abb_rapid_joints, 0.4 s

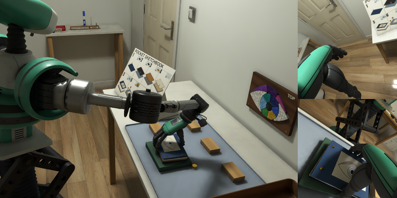R joints 90 55 -101 61 -61 101 38, 458 -390 53, 0 2 -100, -82 57 2, 96, tips 0 -11 121, 22 107 121, 3 106 122, -15 108 118, -29 107 101. L joints 7 75 50 113 83 -104 12, 383 457 387, 0 0 -100, -100 0 0, 96, tips 15 12 123, 21 -106 124, 4 -106 125, -13 -107 122, -28 -104 102. Torso joints 227. Base. Camera -329 -978 771, 66 60 -45, 69 -72 3
T_ROB_R: MoveAbsJ [89.6,54.9,-101.4,60.9,-60.6,100.5,38.1], vmax, fine, tool0;
T_ROB_R: g_MoveTo 96.0;
T_ROB_R: Set_thumb [0.5,-10.8,121.3];
T_ROB_R: Set_index [22.5,107.4,120.9];
T_ROB_R: Set_middle [2.9,106.0,122.0];
T_ROB_R: Set_ring [-15.4,108.1,118.4];
T_ROB_R: Set_little [-29.2,106.7,100.8];
T_ROB_L: MoveAbsJ [6.6,75.1,49.9,113.1,83.2,-103.7,11.8], vmax, fine, tool0;
T_ROB_L: g_MoveTo 96.0;
T_ROB_L: Set_thumb [15.0,12.0,123.1];
T_ROB_L: Set_index [21.1,-105.7,124.2];
T_ROB_L: Set_middle [4.0,-106.2,125.3];
T_ROB_L: Set_ring [-12.6,-106.9,121.5];
T_ROB_L: Set_little [-28.1,-104.4,102.2];
Set_torso [226.9];
Set_base [0.0,0.0,0.0];

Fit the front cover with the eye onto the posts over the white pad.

T_ROB_R: MoveAbsJ [89.2,54.7,-101.3,60.3,-60.3,100.4,37.5], vmax, fine, tool0;
T_ROB_R: g_MoveTo 87.1;
T_ROB_R: Set_thumb [0.4,1.7,124.3];
T_ROB_R: Set_index [22.1,102.3,122.5];
T_ROB_R: Set_middle [3.0,102.2,122.0];
T_ROB_R: Set_ring [-15.1,103.6,119.5];
T_ROB_R: Set_little [-29.5,108.3,99.4];
Set_base [-0.1,-0.1,0.0];
